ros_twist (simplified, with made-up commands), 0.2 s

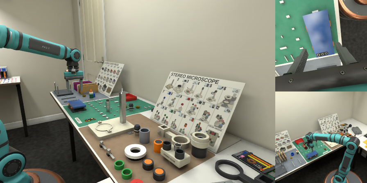R 490 -134 912, 0 1 -100, -73 68 1, 71. Base. Camera -507 -795 1182, 94 22 -24, 23 -97 0

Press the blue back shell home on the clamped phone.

finished: true
